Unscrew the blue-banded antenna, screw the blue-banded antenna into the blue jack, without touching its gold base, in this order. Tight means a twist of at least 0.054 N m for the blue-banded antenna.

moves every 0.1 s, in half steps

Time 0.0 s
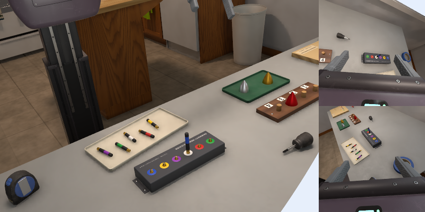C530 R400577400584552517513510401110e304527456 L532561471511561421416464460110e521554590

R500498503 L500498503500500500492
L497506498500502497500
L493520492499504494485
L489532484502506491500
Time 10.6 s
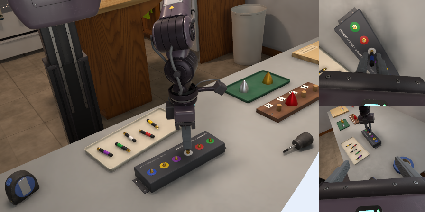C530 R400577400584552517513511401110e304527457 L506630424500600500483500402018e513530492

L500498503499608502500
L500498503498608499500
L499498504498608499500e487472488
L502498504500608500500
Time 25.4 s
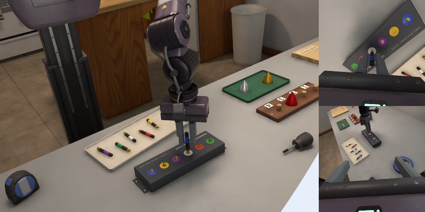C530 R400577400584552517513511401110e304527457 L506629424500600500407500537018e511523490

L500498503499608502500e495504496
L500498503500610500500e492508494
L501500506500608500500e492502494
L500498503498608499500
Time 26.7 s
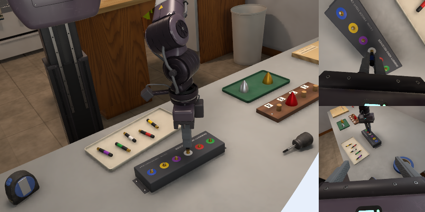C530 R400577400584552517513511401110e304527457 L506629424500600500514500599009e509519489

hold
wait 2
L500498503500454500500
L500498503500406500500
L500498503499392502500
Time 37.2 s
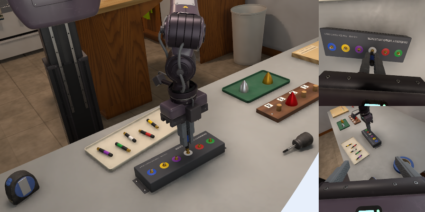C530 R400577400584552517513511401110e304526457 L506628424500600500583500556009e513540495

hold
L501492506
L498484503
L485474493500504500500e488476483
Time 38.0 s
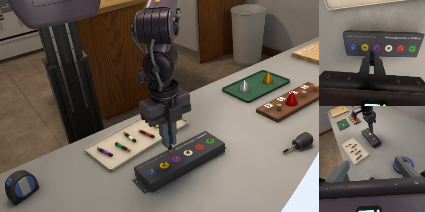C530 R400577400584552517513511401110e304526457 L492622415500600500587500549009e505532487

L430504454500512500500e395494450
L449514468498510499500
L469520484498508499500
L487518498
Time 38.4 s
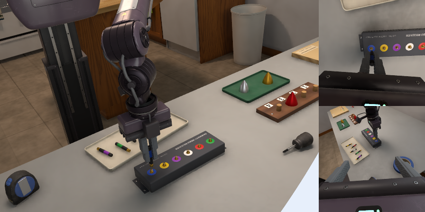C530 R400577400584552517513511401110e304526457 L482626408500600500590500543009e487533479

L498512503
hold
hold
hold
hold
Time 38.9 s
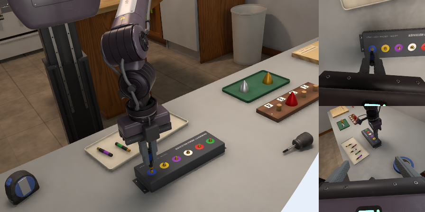C530 R400577400584552517513510401110e304526457 L482627407500600500590500543009e485534478

L500498510
L502498511
hold
hold
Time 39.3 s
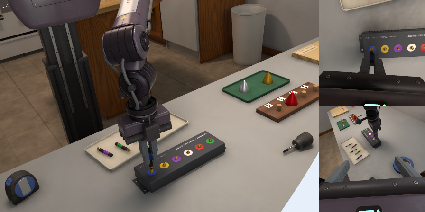C530 R400577400584552517513511401110e304526457 L482627408500600500590500543009e486534479

hold
L498500509
L498502509
L500504510
L500504507
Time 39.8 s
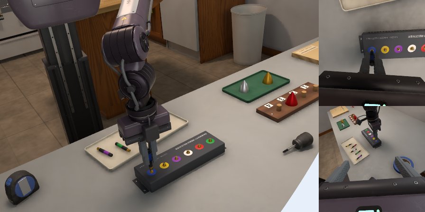C530 R400577400584552517513511401110e304526457 L482628408500600500590500543009e486535479

L500504507
L500502507
hold
hold
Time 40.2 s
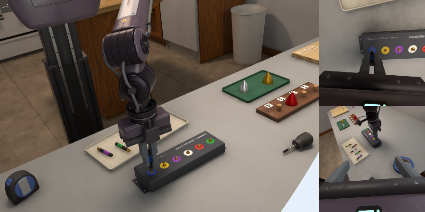C530 R400577399584552517513511401110e304526457 L482629408500600500590500543009e486535479

L500498507500546500500
L500498507500594500500
L500498507500608500500
L498498509500608500500
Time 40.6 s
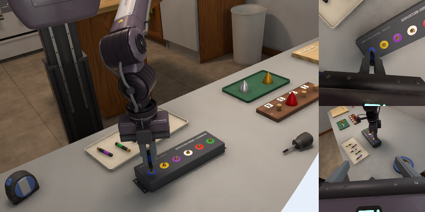C530 R400577400584552517513511401110e304526457 L482629408500600500599500488009e486533478

L498498509500608500500e497478498
L498498509500608500500e495478496
L498498509500608500500e492492497
L500498510500610500500e496502499
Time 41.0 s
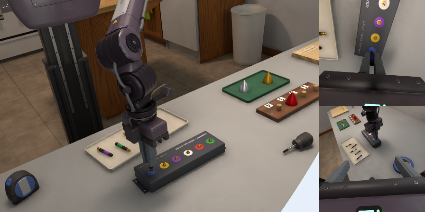C530 R400577399584552517513511401110e304526457 L482629408500600500558500419009e487528478

L500498510500610500500e494506498
L500498510502608501500e488506499
L500498510502608501500e487506498
L500498510500608500500e493506500
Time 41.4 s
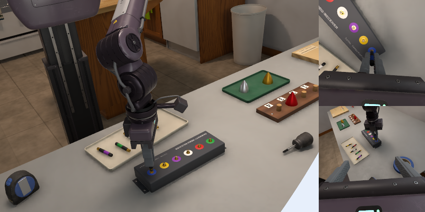C530 R400577399584552517513511401110e304526457 L482629408500600500478500403009e487528478

L500498510500608500500e493508500
L500498510502608501500e488508499
L500498510502608501500e488506499
L500498510500608500500e492508497
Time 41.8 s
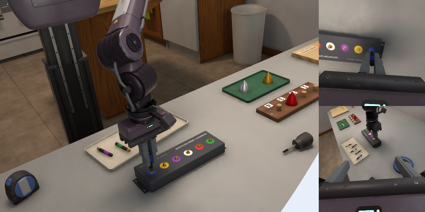C530 R400577399584552517513511401110e304526457 L482629408500600499413500451009e488528478

L501498508500608500500e491508498
L501498508502608501500e486508499
L501498508500610500500e490508497
L501498508500610500500e490508497
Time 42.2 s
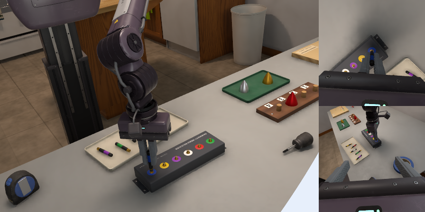C530 R400577399584552517513511401110e304526457 L482629408500600499405500532009e488528479

L501498508502608501500e484508495
L501498508500608500500e488508496
L501498508500608500500
L501498508500600500510e488498496
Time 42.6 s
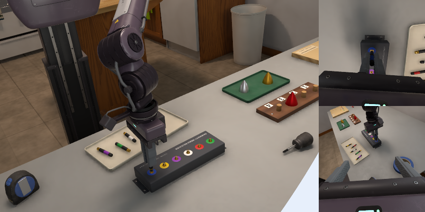C530 R400577399584552517513511401110e304526457 L482629408500600499460500592009e488527478

L501498508501562498509
hold
L501498508500502500500
hold
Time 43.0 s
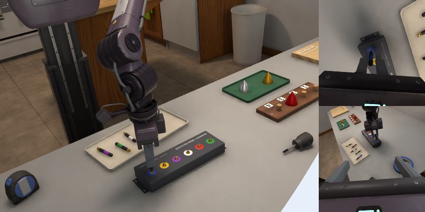C530 R400577400584552517513510401110e304526457 L482629409500600500487500599018e488527478

L502498504500500500500
hold
hold
hold
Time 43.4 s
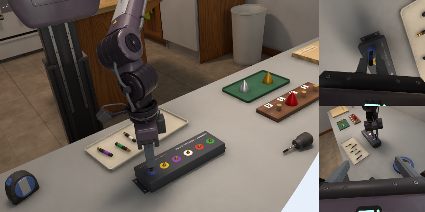C530 R400577399584552517513511401110e304526457 L482629409500600500487500599018e487527478

hold
hold
L500498503
L502498501
hold
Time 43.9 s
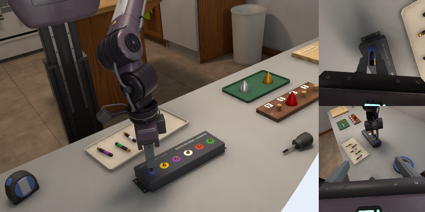C530 R400577400584552517513511401110e304526457 L482629408500600500487500599018e487527478

hold
hold
L501498506500454500500
L500496507500406500500
L500498507500392500500
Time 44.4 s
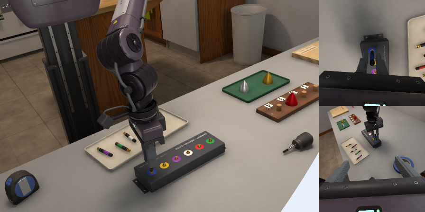C530 R400577400584552517513510401110e304526457 L482629408500600500454500589018e486529478

L501498506500392500500
L501498506500392500500
L501498506500392500500
L500500507499392502500
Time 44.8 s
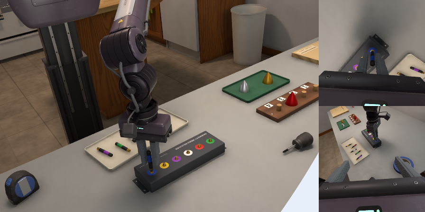C530 R400577400584552517513511401110e304526457 L482629408500600500403500525018e485534478

L500498507500392500500
L501498508500392500500e490514497
L498498509500392500500
L501496508500392500500e493504500
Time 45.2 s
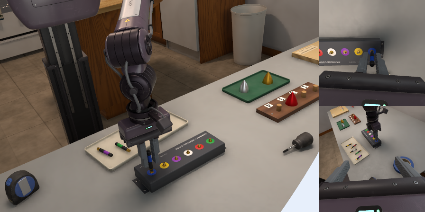C530 R400577400584552517513511401110e304527457 L482629408500600500417500445018e485537479

L500496507500392500500
L502496507500392500500
L500500510500392500500
L500498507500392500500
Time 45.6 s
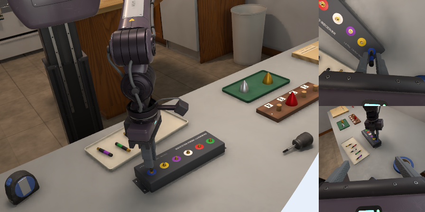C530 R400577400584552517513510401110e304526457 L482629408500600500485500401018e484538479

L501498508500390500500
L498498509500390500500
L500498510500392500500
L500498510500392500500
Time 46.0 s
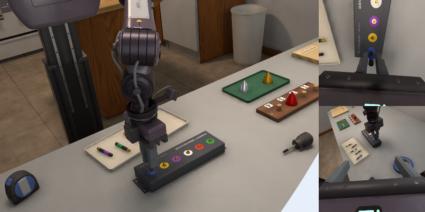C530 R400577400584552517513511401110e304526457 L482629408500600500564500423018e483540479

L501496508500392500500
L498496509499392502500
L500498510499392502500
L503498510500392500500
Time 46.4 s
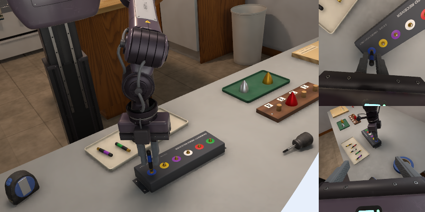C530 R400577400584552517513511401110e304526457 L482629408500600500600500496018e485542480

L500496507500392500500
L498496506500392500500
L500498507500398500500
L500498507499438502500
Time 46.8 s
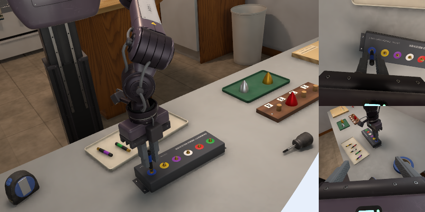C530 R400577400584552517513511401110e304526457 L482629408500600500572500570018e484543480

L501498508499480502500
hold
L501496506500500500482
hold
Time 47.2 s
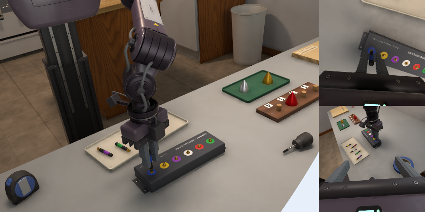C530 R400577400584552517513510401110e304526457 L482629408500600500565500576018e484543480

hold
hold
hold
hold
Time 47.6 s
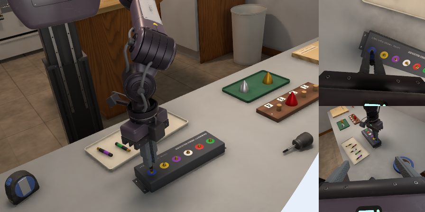C530 R400577400584552517513511401110e304526457 L482629408500600500565500576009e484543480

hold
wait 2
L500498510
L499498512
hold
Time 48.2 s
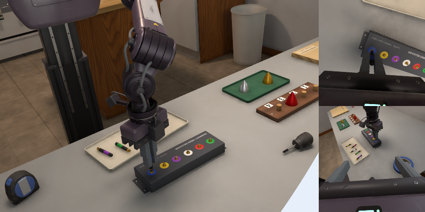C530 R400577399584552517513511401110e304526457 L482629408500600500565500576009e485543481

hold
hold
L499498512500546500500
L499498512500594500500
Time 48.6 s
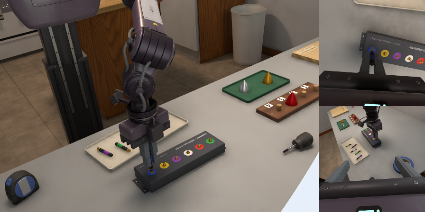C530 R400577399584552517513511401110e304526457 L482629408500600499581500558009e486543481

L499498512500608500500
L499498512500610500500
L499498512500610500500
L500498513500610500500
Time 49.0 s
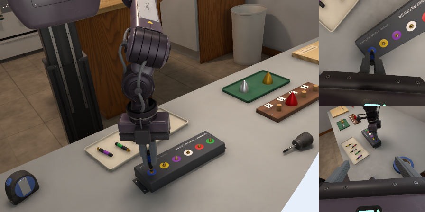C530 R400577399584552517513511401110e304526457 L482629408500600499598500479009e486542480

L502498511500612500500
L502498511500612500500
L502498511500610500500
L502498511500610500500
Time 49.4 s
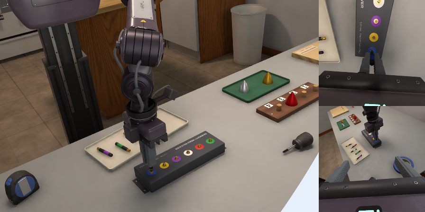C530 R400577400584552517513511401110e304526457 L482629408500600500549500413009e485541480

L502498511500610500500
L503498510500610500500
L503498510500610500500
L503498510498610499500e504488495
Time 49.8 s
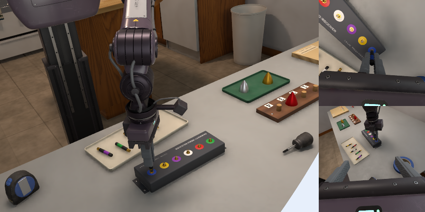C530 R400577400584552517513510401110e304526457 L482629408500600500468500405009e484539479

L503498510500608500500e503484500
L504498508500608500500e495488496
L502498507500608500500
L502498507500608500500
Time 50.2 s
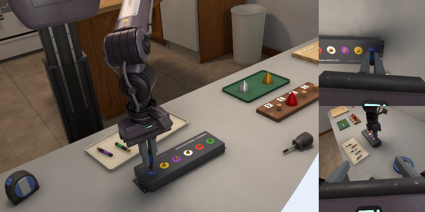C530 R400577400584552517513510401110e304527457 L482629409500600500408500460009e486536479

L502498507498608499500
L502498507500608500500
L501498506500608500500
L500498507500610500500
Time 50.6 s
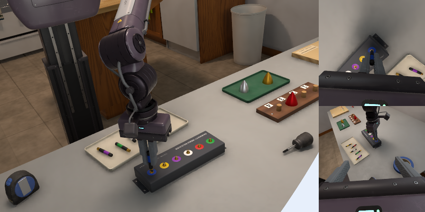C530 R400577400584552517513511401110e304527457 L482629409500600500409500542009e487532479

L500498507500610500500
L500498507500608500500
L500498507500608500500e489496494
L498498509500600500510
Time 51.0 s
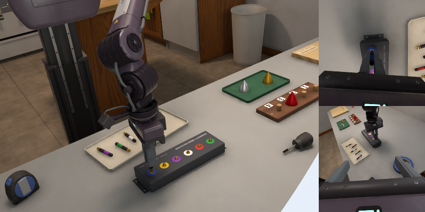C530 R400577399584552517513511401110e304526457 L482629408500600499469501595009e488528478

L498498509500562500509
hold
hold
hold
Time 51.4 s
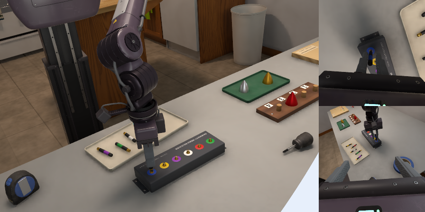C530 R400577400584552517513510401110e304526457 L482629409500600499487500599019e488526478

L500498503500500500500
hold
hold
hold
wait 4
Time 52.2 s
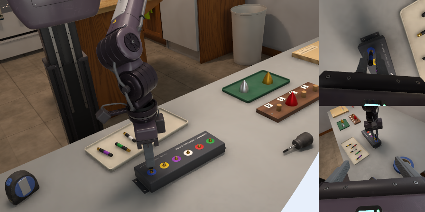C530 R400577400584552517513510401110e304526457 L482629409500600500487500599018e488526478

L502498501
hold
hold
L501500506
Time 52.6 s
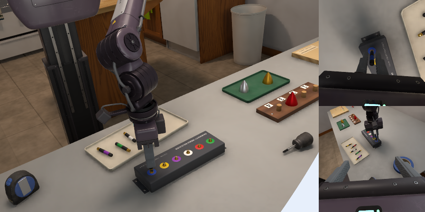C530 R400577400584552517513511401110e304526457 L482629408500600500487500599018e487527478

hold
L501498506500492500500
L501498506500454500500
L501498506500412500500
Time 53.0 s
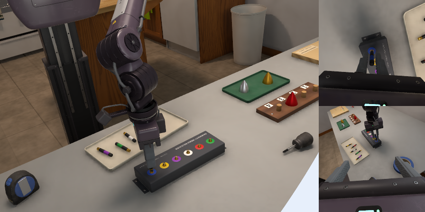C530 R400577400584552517513510401110e304526457 L482629408500600500472500596018e487528478

L502498504500394500500
L501498506500392500500
L500498507500392500500
L502498507500392500500
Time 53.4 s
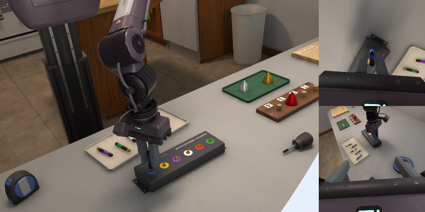C530 R400577400584552517513511401110e304526457 L482629408500600500411500545018e486533478

L501498506500392500500
L500498507500392500500
L500498507500392500500
L501498508500392500500e493504500
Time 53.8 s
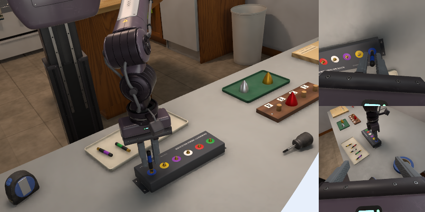C530 R400577400584552517513511401110e304526457 L482629408500600500407500464018e484536479

L498498509500392500500
L502498507500392500500e492500501
L500498507500392500500
L500496507500390500500e490504500
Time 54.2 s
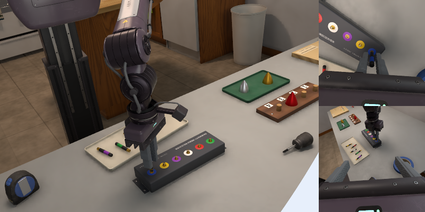C530 R400577400584552517513511401110e304527457 L482629408500600500464500407018e484536479

L498498509500390500500
L502498507500392500500
L501498508500392500500
L501498508500392500500
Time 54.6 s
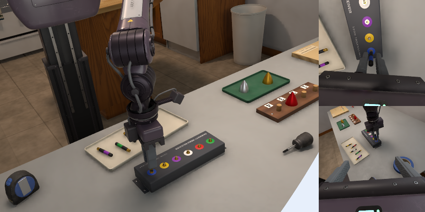C530 R400577400584552517513510401110e304526457 L482629408500600500546500411018e483538479

L500498510500392500500
L500498510500392500500
L501496508500390500500
L498498509500392500500
